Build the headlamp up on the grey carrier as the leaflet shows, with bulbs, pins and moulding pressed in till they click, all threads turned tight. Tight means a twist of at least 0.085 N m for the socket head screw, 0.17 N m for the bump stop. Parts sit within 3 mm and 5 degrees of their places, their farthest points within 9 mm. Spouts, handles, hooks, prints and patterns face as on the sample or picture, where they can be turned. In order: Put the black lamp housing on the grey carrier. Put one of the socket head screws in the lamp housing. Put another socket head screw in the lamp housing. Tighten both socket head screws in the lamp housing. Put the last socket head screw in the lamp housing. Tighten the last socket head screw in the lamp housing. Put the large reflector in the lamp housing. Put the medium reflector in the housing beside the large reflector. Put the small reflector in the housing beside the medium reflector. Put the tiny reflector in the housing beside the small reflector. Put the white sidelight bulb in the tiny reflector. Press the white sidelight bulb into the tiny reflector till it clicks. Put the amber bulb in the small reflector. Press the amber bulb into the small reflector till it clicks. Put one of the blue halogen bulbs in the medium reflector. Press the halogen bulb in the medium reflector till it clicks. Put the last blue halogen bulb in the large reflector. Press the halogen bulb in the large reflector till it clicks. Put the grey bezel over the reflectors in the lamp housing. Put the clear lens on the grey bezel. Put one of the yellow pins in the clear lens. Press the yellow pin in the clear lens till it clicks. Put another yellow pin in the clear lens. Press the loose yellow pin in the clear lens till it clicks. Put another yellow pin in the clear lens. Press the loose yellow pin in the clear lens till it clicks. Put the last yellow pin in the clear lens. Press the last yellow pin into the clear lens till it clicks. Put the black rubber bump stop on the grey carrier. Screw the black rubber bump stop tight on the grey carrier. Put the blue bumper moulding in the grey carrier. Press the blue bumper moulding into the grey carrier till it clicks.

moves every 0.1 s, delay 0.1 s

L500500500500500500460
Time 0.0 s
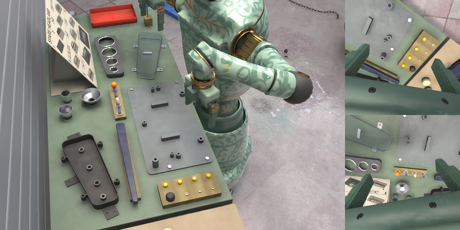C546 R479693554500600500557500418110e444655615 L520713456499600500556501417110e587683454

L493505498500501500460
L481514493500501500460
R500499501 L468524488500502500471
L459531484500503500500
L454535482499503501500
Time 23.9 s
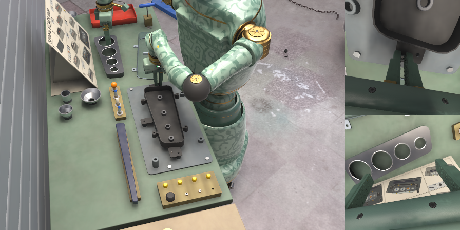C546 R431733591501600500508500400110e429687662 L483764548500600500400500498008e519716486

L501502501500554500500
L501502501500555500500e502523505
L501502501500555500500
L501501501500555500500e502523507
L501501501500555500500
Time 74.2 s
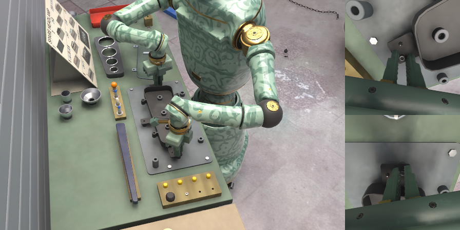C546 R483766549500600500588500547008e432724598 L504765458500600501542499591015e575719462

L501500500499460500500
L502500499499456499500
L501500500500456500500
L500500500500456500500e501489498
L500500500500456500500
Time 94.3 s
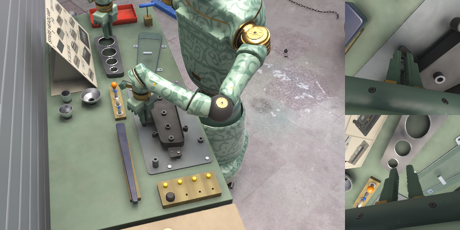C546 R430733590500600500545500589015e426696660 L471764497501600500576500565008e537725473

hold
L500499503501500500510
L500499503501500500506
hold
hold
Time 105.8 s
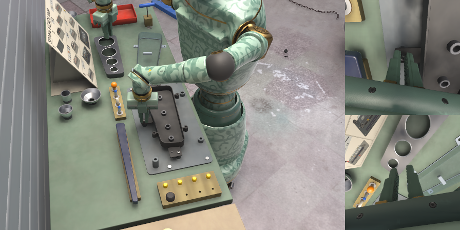C546 R430733590500600500545500589015e426697660 L471765497500600500600500501009e534682476

L501499501500523500500
L501499501500543500500
L501499501500553500500
L501499501500555500500
L501499501501555500500
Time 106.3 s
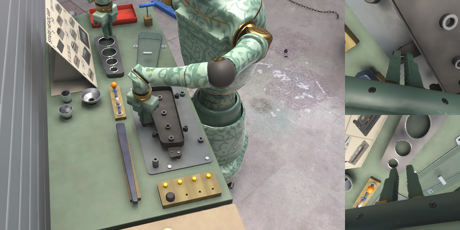C546 R430733590500600500545500589015e426697660 L471765497500600500577500436009e536688473

L501499501501556500500
L501499501500556500500
L501499501500555500500
L501499501501555500500
L501499501501556500500
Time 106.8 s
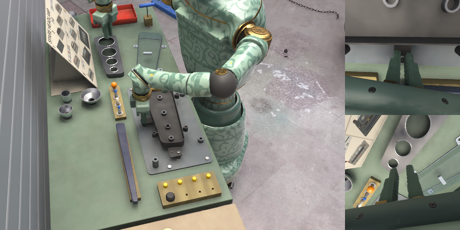C546 R430733590500600500545500589015e426697660 L471765497500600500497500400009e537695471

L501499501500556500500
L501499501500556500500
L501499501500555500500
L501499501500555500500
L501499501501556500500
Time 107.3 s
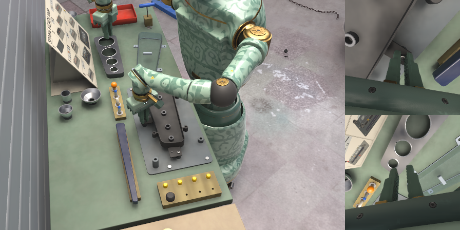C546 R430733590500600500545500589015e426697660 L471765497500600500409501458009e538705470

L501499501501555500500
L501499501500555500500
L501499501500556500500
L501499501500556500500
L501499501501556500500
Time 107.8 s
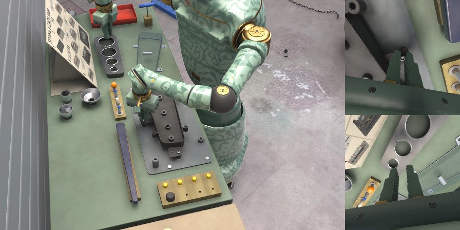C546 R430733590500600500545500589015e426697660 L471765497501600500416500554009e538712470

L501499501501556500500
L501499501501555500500
L501499501501555501500
L501499501501555501500
L501499501501556500500
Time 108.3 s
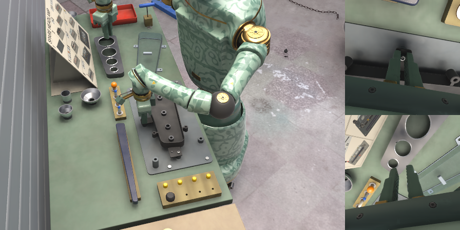C546 R430733590500600500545500589015e426697660 L471765497500600500490500599009e538718471

L501499501500556500500
L501499501500556500500
L501499501501552500500
L501499501501533500500
L501499501500513500500
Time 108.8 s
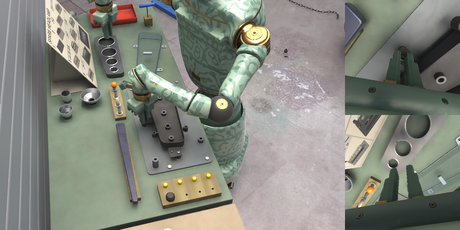C546 R430733590500600500545500589015e426697660 L471765496500600500577500564009e538726474

L501499501500502500500
hold
L501499501500499500510
L501499501500499500506
hold
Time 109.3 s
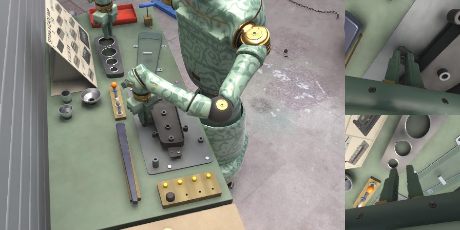C546 R430733590500600500545500589015e426697660 L471765497500600500578500562015e538726474

hold
L500499500500496500500
L500499500500478500500
L500499500500458500500
L501500500500447500500
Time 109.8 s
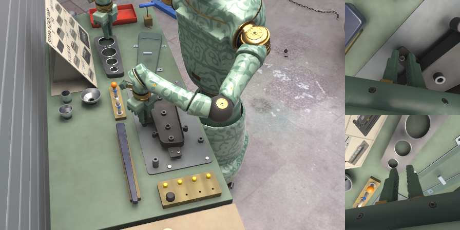C546 R430733590500600500545500589015e426697660 L471765497500600500556500583015e538724473

L501500500500445500500
L501499500500445500500
L500499500500445500500
L500499500500445500500
L500500500500445500500
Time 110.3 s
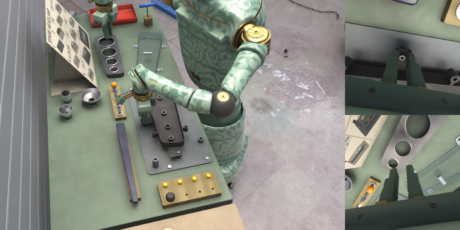C546 R430733590500600500545500589015e426697660 L471765497500600500461500592015e538716471

L501499500500445500500
L501499501500444500500
L501499501500444500500
L500500501500445499500
L500500500500445499500
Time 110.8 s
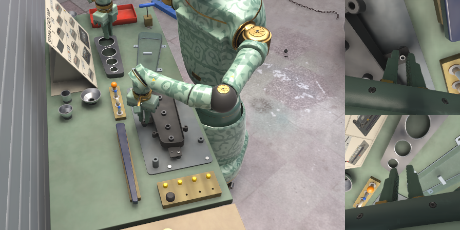C546 R430733590500600500545500589015e426697660 L471765497500600501401500517015e538708470

L500499500500445500500
L501499499500445500500
L501499500500445500500
L501500500500445500500
L500500501500445500500
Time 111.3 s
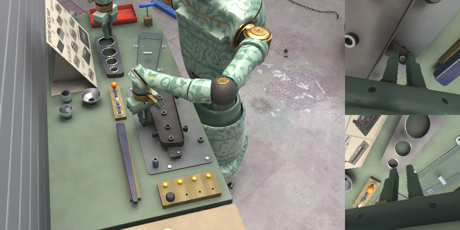C546 R430733590500600500545500589015e426697660 L471765497500600501432500427015e538701470

L500499500500445500500
L501499500500444499500
L501500500500445500500
L500500501500445500500
L501500501500445500500
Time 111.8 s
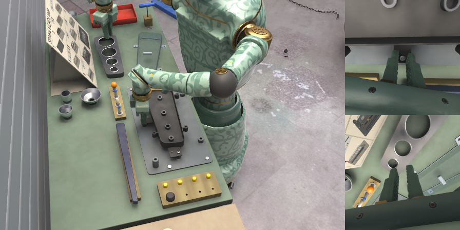C546 R430733590500600500545500589015e426696660 L471765497500600500525500403015e536693472

L501500500500446500500
L501500500500445500500
L501500500500445500500
L500500499500445500500
L500500499500448500500e497481508
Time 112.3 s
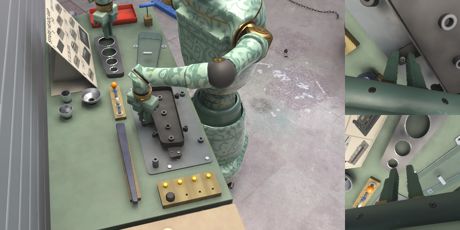C546 R430733591500600500545500589015e426697660 L471765497500600500595500468015e535685474

L500500499500467500500
L501500499500487500500
L501500500
hold
L500500500500501500485
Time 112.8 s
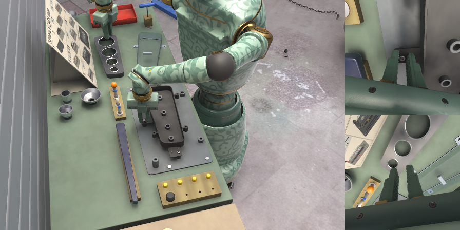C546 R430733590500600500545500589015e426696660 L471765497500600501600500497015e534682476

hold
hold
hold
L501500500500503500500
L500499500500521500500
L500499500500541500500
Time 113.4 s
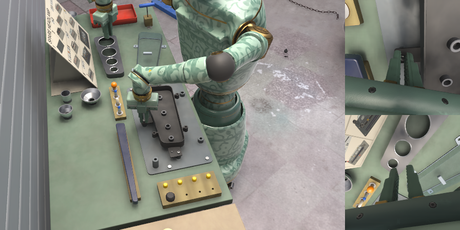C546 R430733590500600500545500589015e426696660 L471765497500600500599500485009e534683475

L500499500500552500500
L500499500500553500500
L500499500500553500500
L500499500500553500500
L500499500500554500500
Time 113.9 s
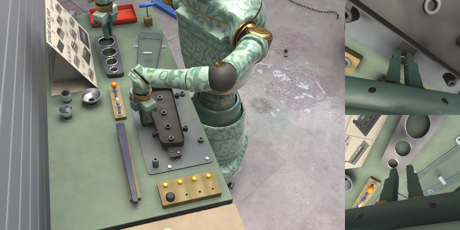C546 R430733590500600500545500589015e426696660 L471765497500600500555500417009e536690473

L500499501500554500500
L500499501500554500500
L500499501500554500500
L500499501501554500500
L500499501501554500500
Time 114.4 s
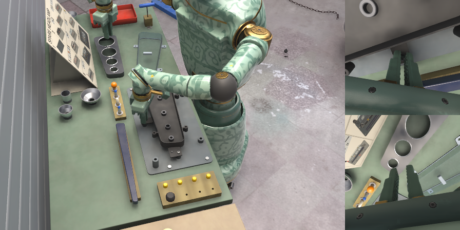C546 R430733590500600500545500589015e426696660 L471765497500600500463500407009e537698471

L500499501500554500500
L500499501501553500500
L500499501501554500500
L500499501500554500500
L500499501501554500500
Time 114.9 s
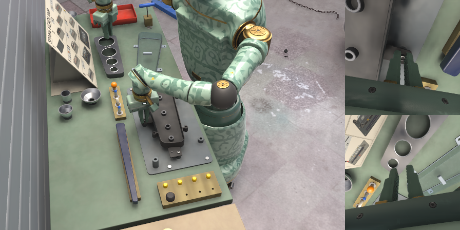C546 R430733590500600500545500589015e426696660 L471765497500600500403500476009e538705470

L500499501501555500500
L500499501500555500500
L500499501500554500500
L500499501501554500500
L500499501501552500500
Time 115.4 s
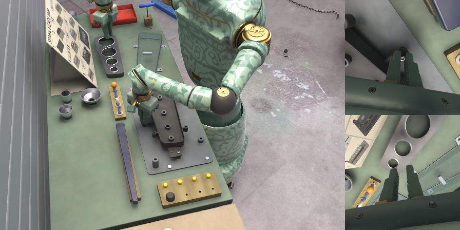C546 R430733590500600500545500589015e426696660 L471765497500600500432500573009e538714470

L500499501500540500500
L500499501500528500500
L500499501500521500500
L500499501501520500500
L501499501501519500500
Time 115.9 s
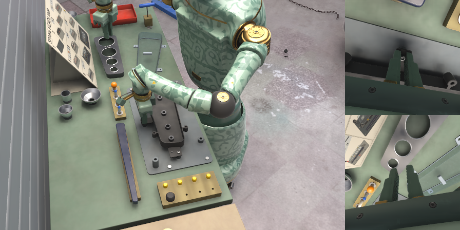C546 R430733590500600500545500589015e426696660 L471765497500600500478500598008e538718471

L501499501500520500500
L501499501500520500500
L500499501501520500500
L500499501501519500500
L500499500500520500500
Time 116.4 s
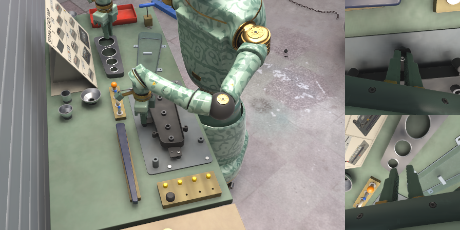C546 R430733590500600500545500589015e426696660 L471765497500600500512500599008e538720472

L500499500500520500500
L500499500500519500500
L501499500500512500500
L501499500500505500500
hold
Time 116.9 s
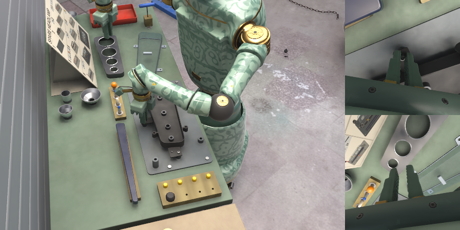C546 R430733590500600500545500589015e426696660 L471765497500600500536500593009e538722472

hold
L501499500500501500510
L501499500500501500506
hold
L500500501
